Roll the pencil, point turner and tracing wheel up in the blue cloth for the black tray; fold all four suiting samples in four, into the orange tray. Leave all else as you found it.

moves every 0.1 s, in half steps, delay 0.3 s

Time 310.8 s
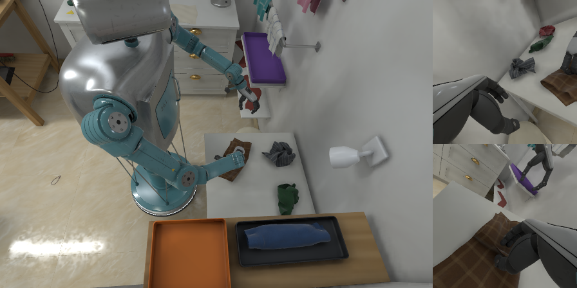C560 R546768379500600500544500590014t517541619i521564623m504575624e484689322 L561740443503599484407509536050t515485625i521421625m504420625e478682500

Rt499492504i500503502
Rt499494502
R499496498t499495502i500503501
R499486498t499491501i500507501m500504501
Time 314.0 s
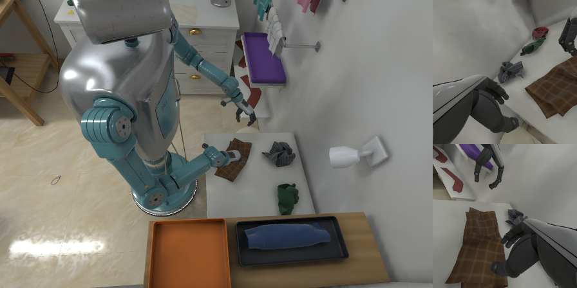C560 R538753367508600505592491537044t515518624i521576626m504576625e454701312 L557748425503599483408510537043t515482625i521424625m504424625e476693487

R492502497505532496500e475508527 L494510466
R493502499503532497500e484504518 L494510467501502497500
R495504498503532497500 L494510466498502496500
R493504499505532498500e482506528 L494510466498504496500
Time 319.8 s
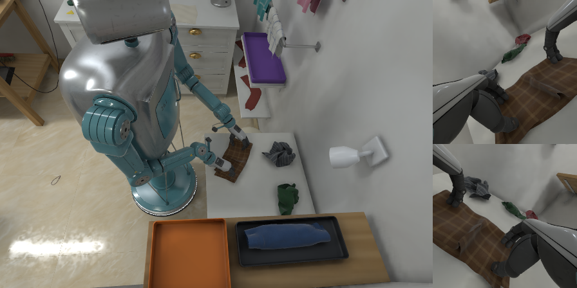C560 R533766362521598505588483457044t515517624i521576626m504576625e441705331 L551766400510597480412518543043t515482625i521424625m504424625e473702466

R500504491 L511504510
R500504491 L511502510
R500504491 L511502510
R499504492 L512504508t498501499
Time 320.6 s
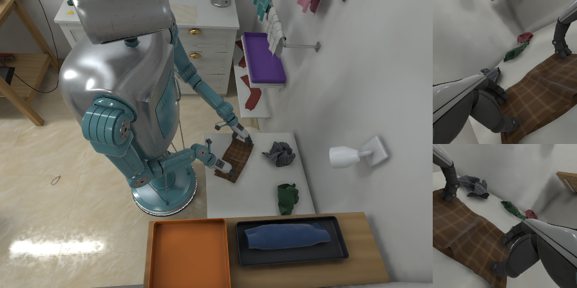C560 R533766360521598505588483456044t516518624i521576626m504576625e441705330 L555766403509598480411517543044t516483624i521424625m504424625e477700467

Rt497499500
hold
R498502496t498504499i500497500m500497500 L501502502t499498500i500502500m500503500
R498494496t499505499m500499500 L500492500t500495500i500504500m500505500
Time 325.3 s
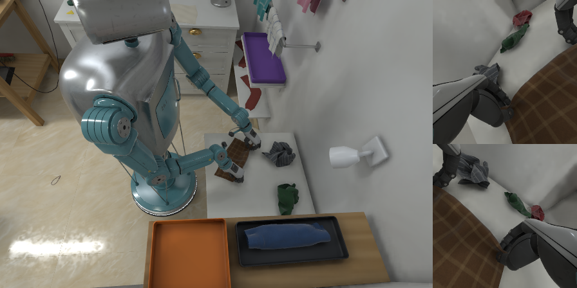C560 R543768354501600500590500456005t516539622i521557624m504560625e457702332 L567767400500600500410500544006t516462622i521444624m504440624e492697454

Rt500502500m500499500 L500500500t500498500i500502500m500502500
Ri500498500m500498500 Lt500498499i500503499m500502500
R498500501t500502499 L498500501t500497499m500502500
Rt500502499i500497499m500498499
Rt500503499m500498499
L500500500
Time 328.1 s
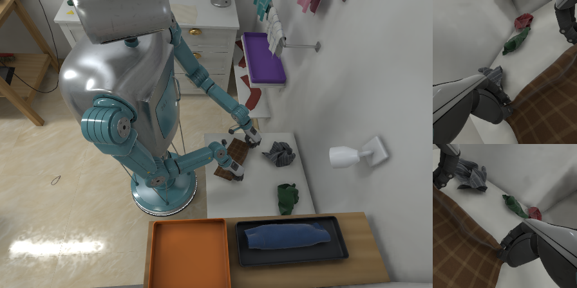C560 R543762354500600500590500456000t516542623i521556625m504555624e457702330 L567762400500600500410500544000t516458622i522446625m504447624e492696457

Li498511496
R500500500
R500500500 L500498500
R500498500 Lt501488496m501503499
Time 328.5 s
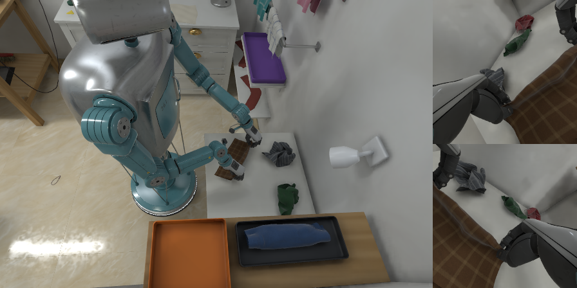C560 R544760354500600500590500456000t516542623i521556625m504555624e457702330 L567760400500600500410500544000t516458623i521446625m504447624e493696457

Re500514500 Le501514506
Re499524498 L500500500e500524511
Re500532496 Li499512495m500504498e501532513
Re503536497 L502496499t501488495e504534514
Re503540497 L500498500e504538514
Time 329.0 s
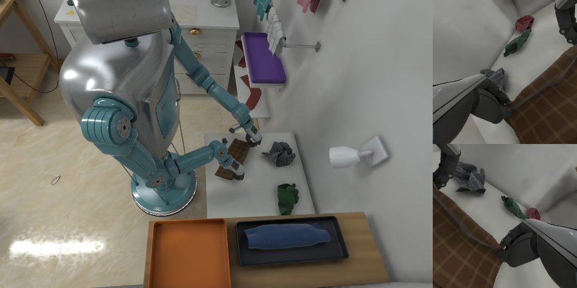C560 R543760354500600500590500456000t516542623i521556625m504555624e457705330 L567760400500600500410500544000t515458623i521446625m505447625e493699458

Re503542497 Le506540513
Re505542498 Le506540513
Re506540499 Le507538510
R500500500e506534499 L500500500e508534508
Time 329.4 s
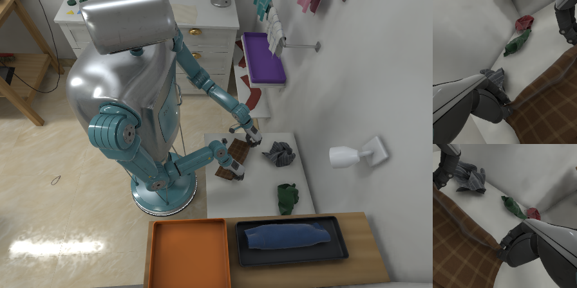C560 R544760354501600500590500456000t516542623i521556625m504555624e457713329 L567760400500600500410500544000t515458623i521446625m504447624e493706461

Re506528499 Le507528506
R500502500e504522500 L500502500e504520505
Re504512500 Le503512503
hold
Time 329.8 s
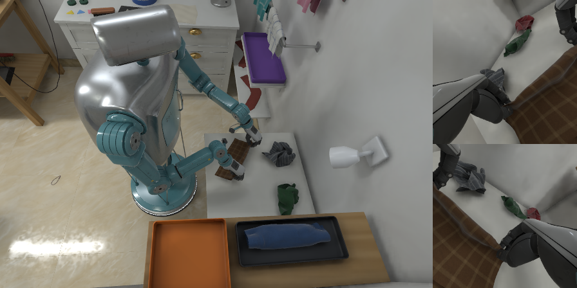C560 R544760354501600500590500456000t516542623i521556625m504555624e458721328 L567760400500600500410500544000t515458623i521446625m504447624e495714463

hold
R495486504499498503500e509498490 L488488507501496502500
R489472509500496504500e516496478 L478474514502494504500
R487464510502494505500e520492471 L473466518502492504500
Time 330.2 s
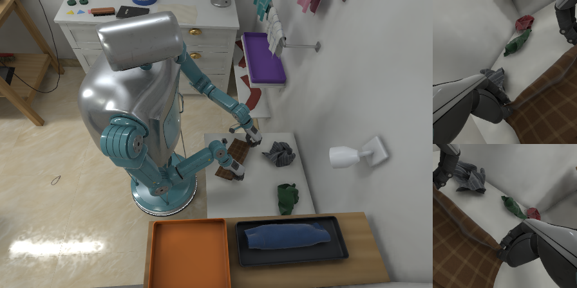C560 R544760354500600500590500456000t516542623i521556625m504555624e458722328 L567760400500600500410500544000t515458623i521446625m504447624e495715463

R485466511502492505500e521492473 L473466518502492504500
R488466512502492505500e517494484 L472468517502492505500
R488468512502494505500e512498497 L472468517502494505500
R488466512502494505500e510498502 L473466518502494505500
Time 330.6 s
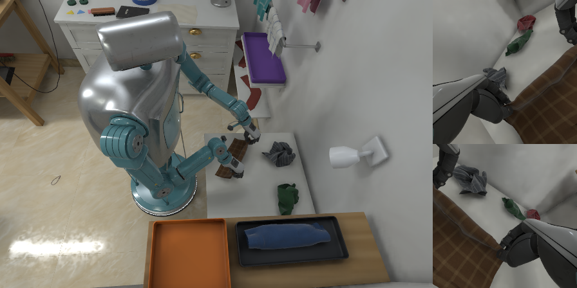C560 R541754356498600501591502459000t516542623i521556625m504555624e462721323 L563754403498600501408498540000t515458623i521446625m504447624e493715466

R486466513501492506500 L471468519502492505500
R489470514501490506500 L469470520502490505500
R489476516501488506500 L468476521502486505500
R490478517501486508500 L464478522501484508500
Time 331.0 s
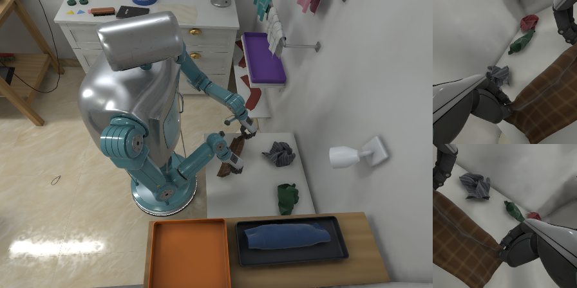C560 R538746359493600502593507465000t516542623i521556625m504555624e464720323 L556747407494600502406493535000t515458623i521446625m504447624e491715469

R490478517501484508500 L462478523501486508500
R490478517503484507500 L464478522501486508500
R489478516503484507500 L464478522501484508500
R489478516501486508500 L463478521502484510500
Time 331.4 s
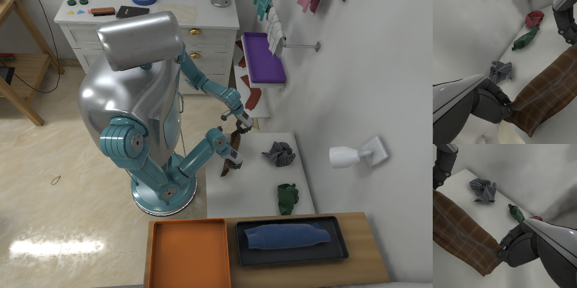C560 R536742362489599502596511473000t516542623i521556625m504555624e467720324 L549742411489599502404489526000t515458623i521446625m504447624e488716471

R490478517501486508500 L463478521504486509500
R490478517501484508500e524490496 L464478522503486507500
R489478516501484508500e530486484 L464480522501484508500
R487486515501486508500e525488482 L462488519501486508500
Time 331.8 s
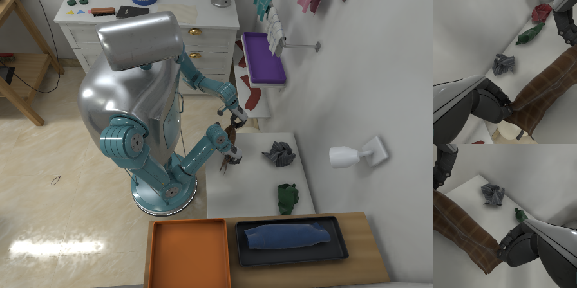C560 R533737365483599502597517484000t516542623i521556625m504555624e470719325 L541737416483599502403483515000t515458623i521446625m504447624e486717471

R484496514501488506500e516492486 L461496515501488508500
R482500514501488506500e510494489 L461500515501488506500
R482500514501488506500e509494492 L460500513501488506500e478502510
R484500514501488506500e509494492 L460500513501488506500e495490528
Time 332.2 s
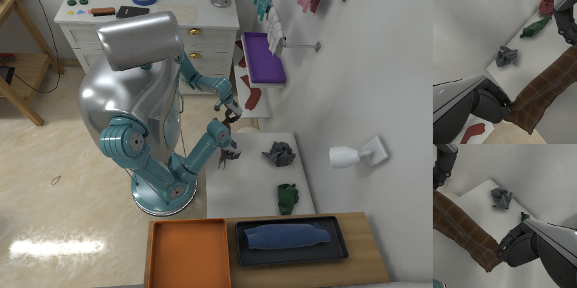C560 R530734369478597500597522495000t517542623i521556625m504555624e475716322 L533734420478598501403478505000t515458623i521446625m504447624e482718472

R485504511501488506500e509494490 L464504512501488506500e520472555
R497520508500492504500e510492483 L484520509500492504500e521472552
R511536504e512490477 L507536506e504486529
R522538501501500502500e518486477 L522538501499500503500e500496509
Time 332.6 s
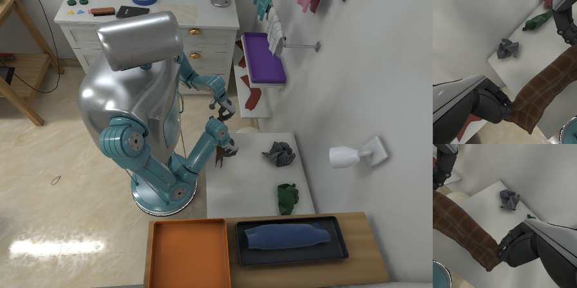C560 R527734371474596498596526504000t517542623i521556625m504555624e477715320 L524734423474597499404474496000t515458623i521446625m504447624e481715478

R529530502502500504500e524482481 L529532500
R529528502e527480486 L531526502499500503500
R529526502501500502500e527480486 L529526502500500504500
R529526500501500502500e526480491 L529526502
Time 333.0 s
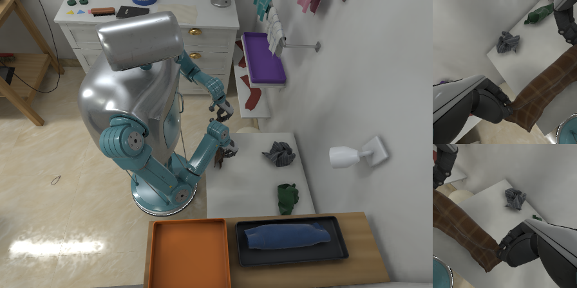C560 R529740372472596497596529506000t517542623i521556625m504555624e481712316 L526740423472596498404472494000t515458623i521446625m504447624e482713482

R530526500500500504500e522484499 L529526502501500502500
R531526502500500504500e517490508 L531526502500500504500
R532526503500500504500 L531526502500500504500
R532524503500500504500 L531526502498500505500
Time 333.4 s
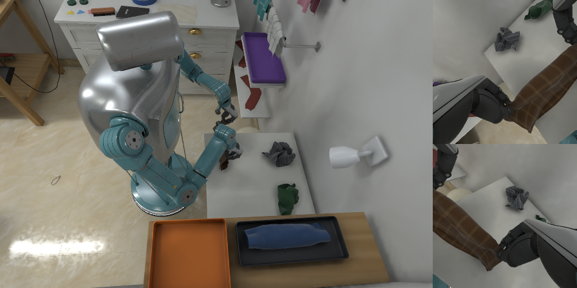C560 R535746373469595497595531506000t517542623i521556625m504555624e486708314 L532746424470595498405469494000t515458623i521446625m504447624e484713481

R531524502501500506500 L531526502498500505500
R531526502501500506500 L534524503501500506500
R534526503501500506500 L534526503501500506500
R537528504501500506500 L536528502499500507500
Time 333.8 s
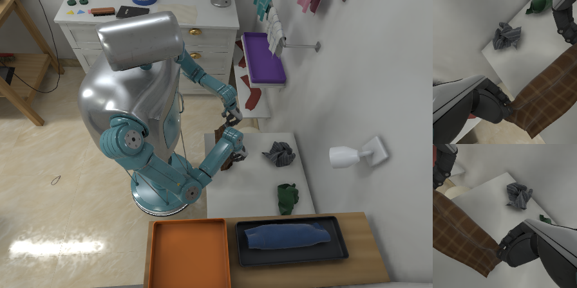C560 R542751373465594497594535506000t517542623i521556625m504555624e489707318 L539751424466594498406466494000t515458623i521446625m504447624e487713479

R538530503499500507500 L538532503499500507500
R540532502499500507500 L540532502500500509500
R540532502500500509500 L538532503500500509500
R531532502500500509500e530470533 L531530502500500509500
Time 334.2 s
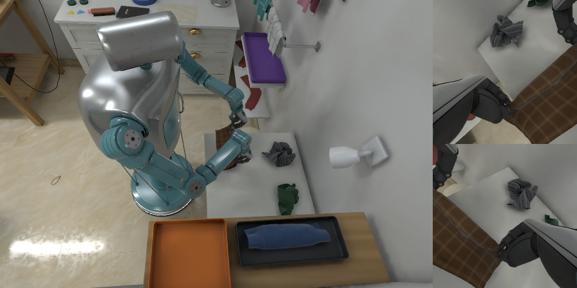C560 R549757374460592497591540506000t517542623i521556625m504555624e494704324 L546757425461592497408460494000t515458623i521446625m504447624e492713476

R522528501499500507500e527470525 L523526503499500507500
R513516501500500504500e515482515 L513516501500500504500
R504506500e504494505
hold
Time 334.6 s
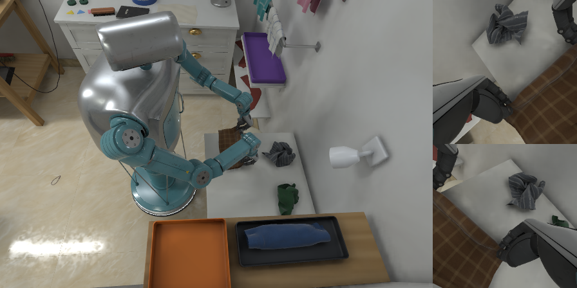C560 R556764374454589496588546506000t517542623i521556625m504555624e500698331 L553764425454589497411454494000t515458623i521446625m504447624e497712471

hold
hold
hold
hold
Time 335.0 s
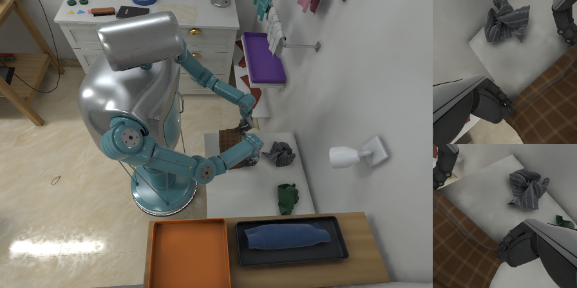C560 R557765374453588496588547506000t517542623i521556625m504555624e501697332 L554765425453588497412453494000t515458623i521446625m504447624e498712471

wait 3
R502500504 L501502502
R503500507e506492504 L502502505
R506500508e509488505 L504502509
R504502505e508488503 L506500508
R502500504
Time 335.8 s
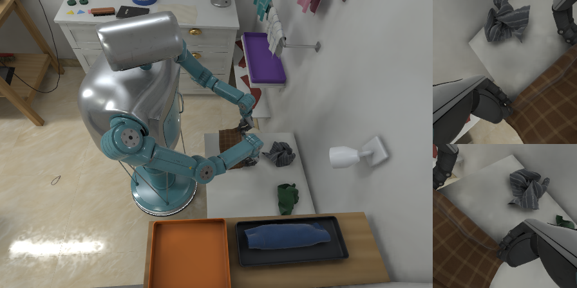C560 R557765375453588496588547506000t517542623i521556625m504555624e501696333 L554765426453588497412453494000t515458623i521446625m504447624e497712471

R501500502
hold
hold
hold
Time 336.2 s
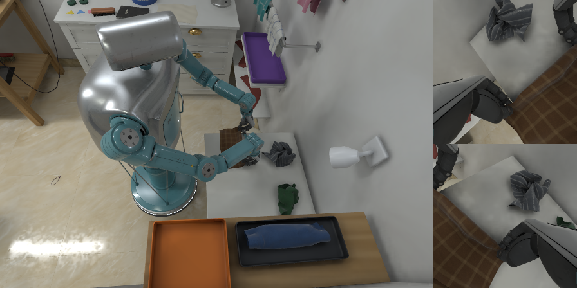C560 R558765376453588496588547506000t517542623i521556625m504555624e502695333 L555765427453588497412453494000t515458623i521446625m504447624e498711471

R502498499499500498500 L500500500499500498500m500503498
Rt500505498i499495498m500500499 L502498499t501494497i500506497m500499499
R502498499501500497500t499494501i500504500m500506501e505494491 L503498501501500497500t500506500i500496499m500492500
R504498500501500497500t498486501i500510500m500511501e507492490 L504498500t500514502i500489500m500487501
Rt499484502i500511501m500510501e508492492 L503498501499500498500t500515502i500488500m500488501
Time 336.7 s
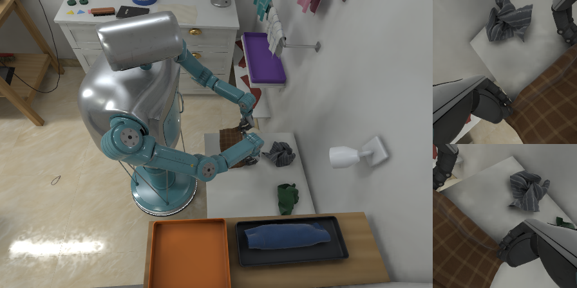C560 R558765376453588496588547506000t517542623i521556625m504555624e502695333 L555765427454589497412454494000t515458623i521446625m504447624e497711472

R503500501499500498500t499489501 L503498501499500498500i500491501m500493501
R504498500t500496500i500503500 L503498501501500497500t500504500
R503496501501500497500t500499500e506492493 L504498498501500497500t500501500
hold
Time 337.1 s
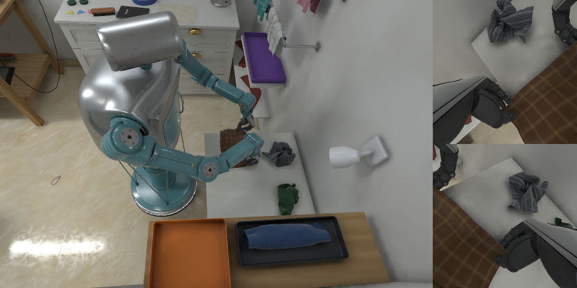C560 R559765376455589496589545506023t515528624i521566625m504566625e503693331 L556765427455589497411455494023t515472624i521434625m504434625e497712472

hold
hold
R499488498500500489500t500497500i500503500m500503500 L497486499500500489500t500503500i500497500m500497500
R496474500500500480500t500491500i500508500m500509500 L496472495500500480500t500509500i500492500m500491500
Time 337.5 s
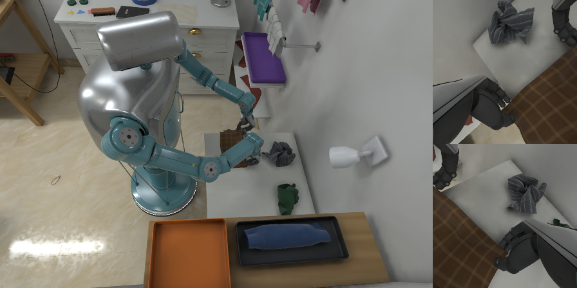C560 R559764376456590497590544506025t515527624i521567625m504567625e504692331 L556765427456590497410456494025t515473624i521433625m504433625e498711472

R494466501501500478500t500491500i500509500m500509500 L492466492501500478500t500509500i500491500m500491500
R492468501503500477500 L492470492502500475500t500507500
R482482499501500473500 L484482488503500472500
R469494498502500471500 L472494482502500471500
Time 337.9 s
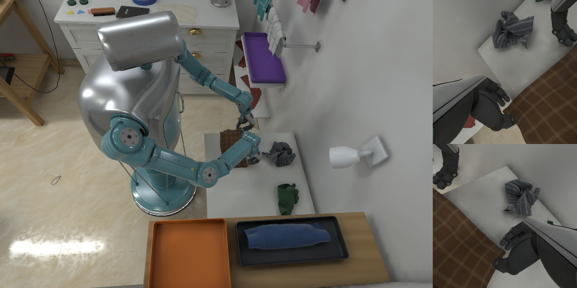C560 R559760376466594497594534506038t515520625i521573625m504574625e502694323 L556760426467594498406466494038t515479624i521427625m504426625e494712474

R464500498502500471500 L464500479502500471500
R464502498502500471500 L464502479502500471500
R465502500502500471500 L466502478502500471500
R465502500502500469500e465522470 L466502478502500469500
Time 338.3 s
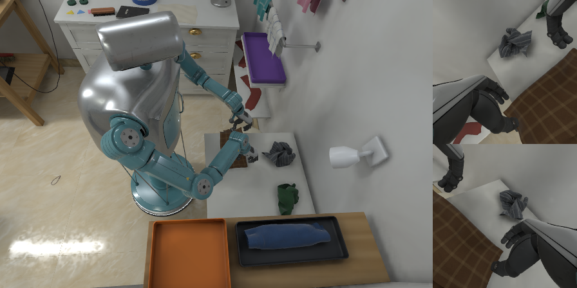C560 R555758376487599498599513506043t515518624i521576625m504576625e496699314 L552758423487599500401487494044t515482624i521424625m504424625e486714477

R465502500502500469500 L466502478502500469500
R467504499503500472500 L467504480500500471500
R476512500501500482500 L478512486501500482500
R487522499499500494500 L489522494
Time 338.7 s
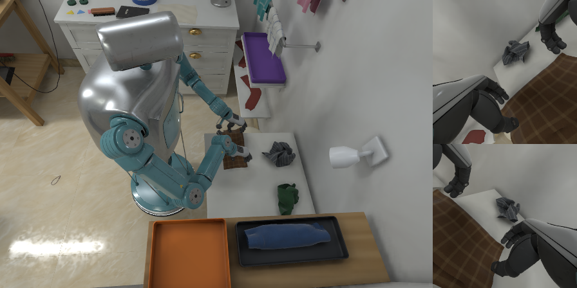C560 R548758376509600500599491506044t515518624i521576625m504576625e488704307 L545758418510600501401510493044t515482624i521424625m504424625e475717478

R496528500 L497528497e498500501
R497526499 L497526497
R498516501 L497516499
hold
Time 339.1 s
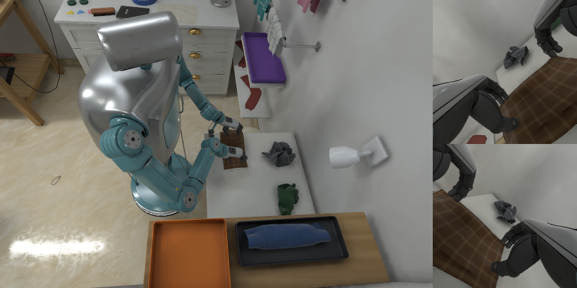C560 R545762375517599500598483506044t515518624i521576625m504576625e484707306 L542762416517598501402517493044t515483624i521424625m504424625e471718477

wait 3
L501500502
hold
L503500501
hold
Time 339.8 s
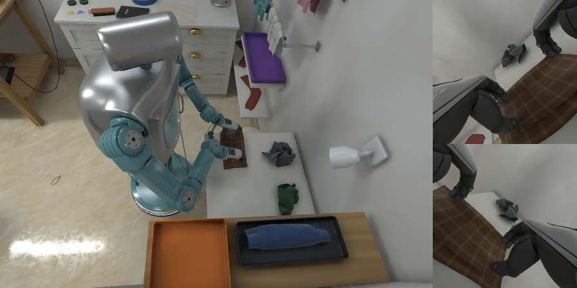C560 R545764376517599501598483506044t515518624i521576625m504576625e483708307 L542764416517598501402517493044t515483624i521424625m504424625e471718477

hold
hold
R500506500 L500504500
R502512499 L502510499
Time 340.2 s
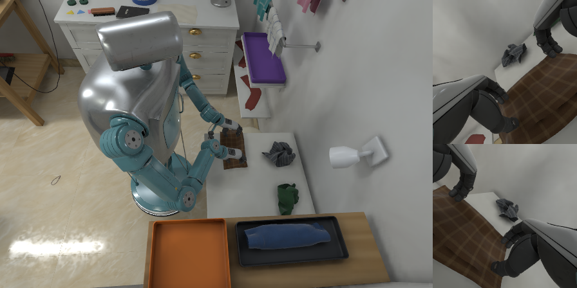C560 R545764376517599501598483506044t515518624i521576625m504576625e483708307 L542764416517598501402517493044t515483624i521424625m504424625e471718477

R502514499 L502514499
R502514499 L500514500
R496508500 L496510500
R491504500 L489504500
R489504500 L487504499
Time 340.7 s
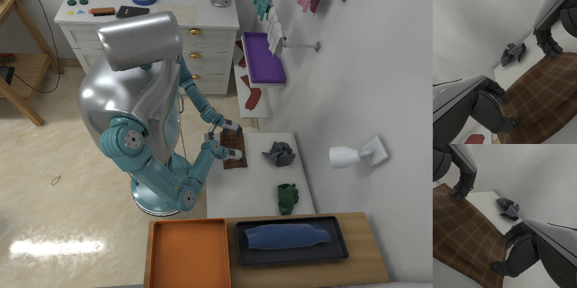C560 R545766375517599501598483506044t515518624i521576625m504576625e483708308 L543766416517598501402517493044t515483624i521424625m504424625e471718476

R488504499t501497500 L485504500
R487504499 L485504500t500503501
R487504499t500496500 L485504500t500504501
R487504499t500495500 L487504499
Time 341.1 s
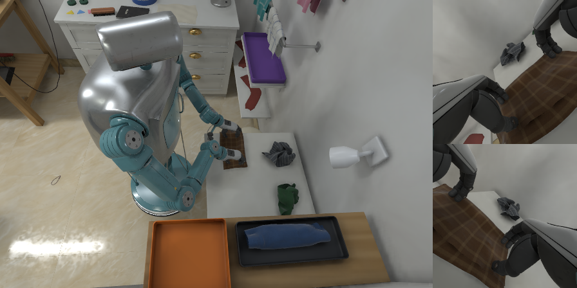C560 R544766376517599501598483506041t515520624i521576625m504576625e482709307 L541766416517598501402517493041t515480624i521424625m504424625e469718477

R488504499t500495501e498498495 L487504499t500506501
R490502498t500495501 L489504500
Rt500495501 Lt500506500
R497504499t500495501 Lt500506500
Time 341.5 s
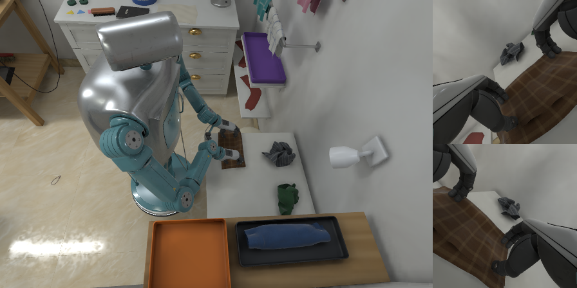C560 R541766375517599501598483506042t515519624i521576625m504576625e481709307 L539766416517598501402518493041t515480624i521424625m504424625e468718477

hold
Lt500506500
hold
hold
R495496498500500504500 L494496501500500504500
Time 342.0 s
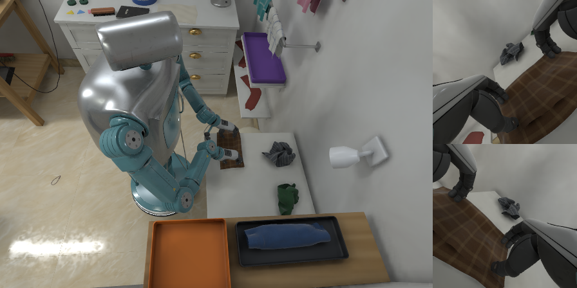C560 R541766375517599501598483506044t515518625i521576625m504576625e481709306 L538766416517598501402517493044t515483624i521424625m504424625e467718477

R490488498500500509500 L489488500500500509500
R488480497500500511500 L489480500500500511500t500501500
R488478497499500512500t500502499 L489478500499500512500t500497500
R488488497499500512500t500503499 L487488499499500512500t500496500
R487502499499500512500 L482504499499500512500
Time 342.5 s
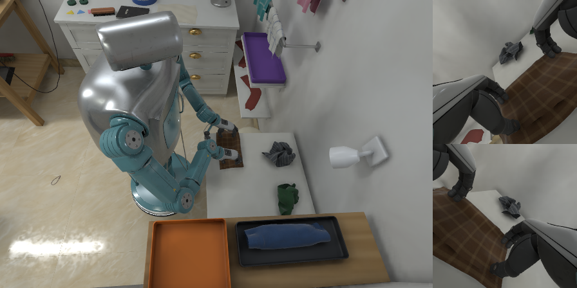C560 R538763375511599501599489506048t515514625i521576625m504576625e481708305 L535763416511599501401511493048t515487624i521424625m504424625e468718477

R485510500499500512500 L481510497499500513500
R485512500499500512500 L481512497500500511500
R490512498 L488512499501500506500
R497512499 L496512500
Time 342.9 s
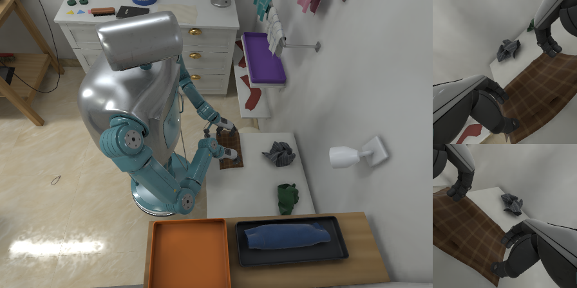C560 R535763375503600500600497506045t515517624i521576625m504576625e482707305 L532764415503600500400503493045t515484624i521424625m504424625e468718477

R500512500501500502500 L500510500
R500510500 L500510500
R500510500 L500510500
R500510500 L500510500
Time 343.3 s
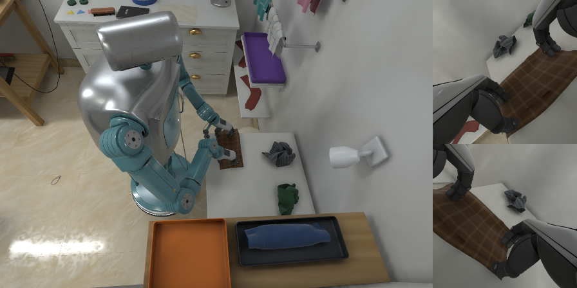C560 R534766374500600499600500506044t515517624i521576625m504576625e482708305 L530766415500600500400500493044t515483624i521424625m504424625e467718477

Le506498504
hold
hold
hold
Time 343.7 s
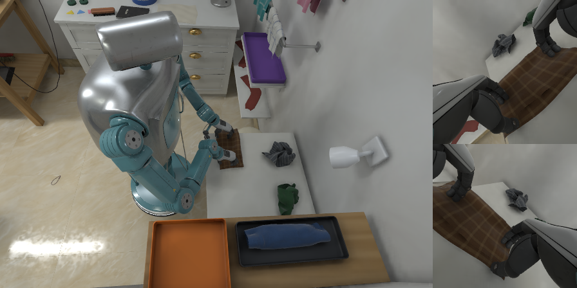C560 R534767374500600500600500506044t515517624i521576625m504576625e481708306 L530768415501600500400501493044t515483624i521424625m504424625e467718477

hold
R497502499t500505500i500496500m500496500 L498502501t500495500i500505500m500505500
L496502500t500490500
R496502500i500496500m500496500 L494502501t500490500i500505500m500505500
R494502501t500504500i500496500m500496500 L494502501t500496500i500505500m500505500
R493502499m500496500 L496502500t500497500i500505500m500505500
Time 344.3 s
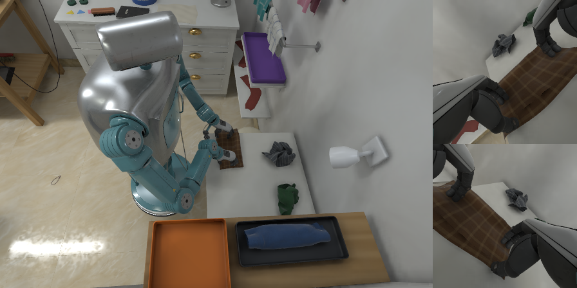C560 R534768374500600500600500506039t515520624i521574625m504573625e481708305 L530768415501600500400501493038t515480624i521427625m504427625e467718477

Rt500503500i500496500m500496500 L493502499t500500499i500501500m500501500
R496502500t500499500i500501500m500501500 L493502499t501485496i500509497m500504498
R494502501t501514497i500492498m500497499 L493502499t503472490i499518494m500508496
Rt502528491i499483495m501492497 Lt504466486i499523492m500512496
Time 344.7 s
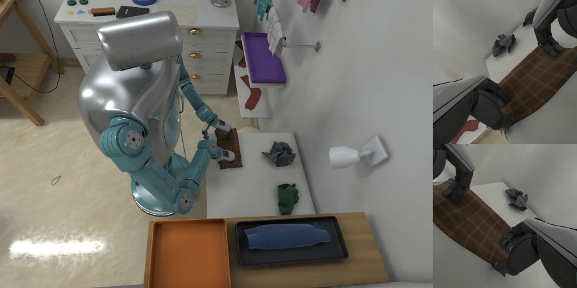C560 R533768374500600500600500506031t515524624i521570625m504569625e481709305 L529768415501600500400501493027t515474624i521431626m504432625e467718477

Rt504536485i499477492m501488496 Lt502478490i499515495
Rt503525489i499483494m501489497 Lt501492497i500507498m500504500
Rt501510496i500491498m500495500 Lt499522507i501491503m500491504
Rt500504499i500495499m500499501 Li501491503
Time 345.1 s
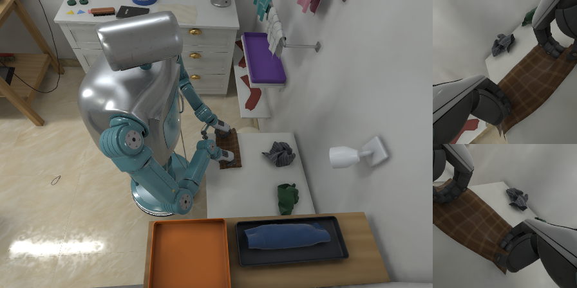C560 R532768374500600499600501506000t517544619i521557622m505562622e480709305 L528768415500600500400500493000t516451617i520443622m504443621e466718477

Rt500503500i500495500
Rt499499501i500497500m500500501 Li500496501
Rt499496502i500499501m500501502 Lt500504501i500497501
Rt499496503 Lt500503501
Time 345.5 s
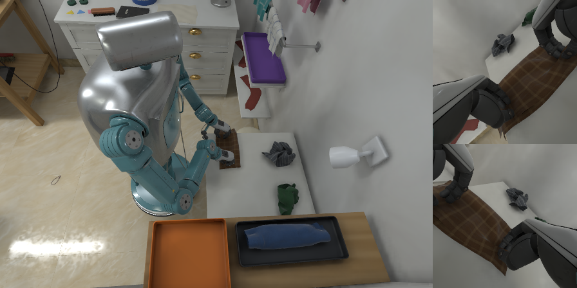C560 R532768374500600500600501506000t517544620i521558623m505558622e480709305 L528768415500600500400500493019t515470623i521436625m504435625e466718477

Rt499495502i500501501 Lt500503501
hold
Rt500497501 Lt499503501i500498500
Rt500497501i500502501
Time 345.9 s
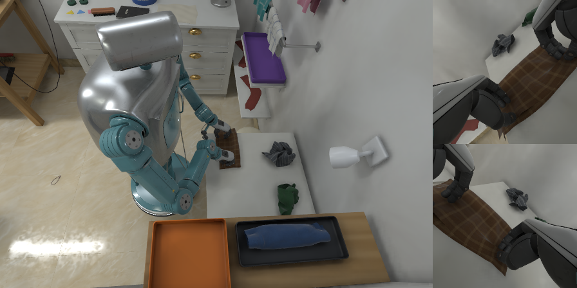C560 R532768374500600500600500506005t515538623i521557624m505559624e480709305 L528767415501600500400501493023t515472624i521434626m504434625e466718477

R500500500m499500501
R500498500 L498500501i500501500
Rt500498501
Lt500502500
R500500500 L500500500
hold
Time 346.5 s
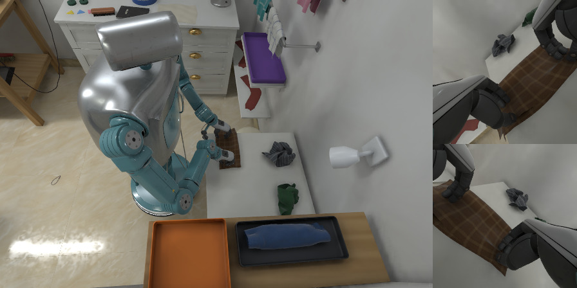C560 R532767374499600500600501506008t515536624i521559625m504559625e480709305 L528767415500600500400500493025t515474625i521433625m504434625e466718477

hold
R500496500 L500496500t501500500
R500492500t500499500i500501500m500501500 L500492500
R502490499t500496500i500504500m500504500 L500490500t500498500
R502488499t500493500i500507500m500507500 L501488502
